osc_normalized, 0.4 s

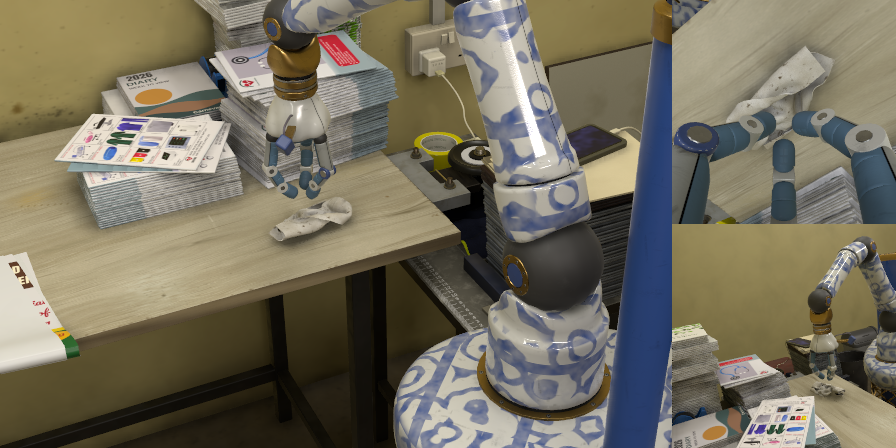R 457 -199 832, -1 0 -100, 95 -30 -1, 15, tips 0 -16 146, 14 8 147, -14 8 147. Camera -121 1049 1648, 33 -77 -54, -93 -37 -4

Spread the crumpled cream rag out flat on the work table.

[-0.056, -0.081, -0.056, 0.014, -0.004, 0.447, 0.79, 0.000, 0.000, 0.000, 0.000, 0.000, 0.000, 0.000, 0.000, 0.000]
